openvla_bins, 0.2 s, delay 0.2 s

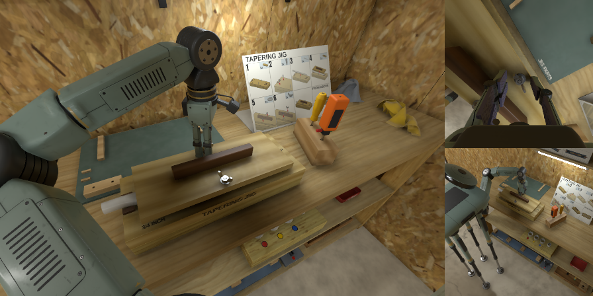R -45 -7 533, 0 76 65, 15 -65 75, 45. Base. Camera 476, 0 -75 -66

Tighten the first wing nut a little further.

128 109 112 128 128 128 128 128 128 128
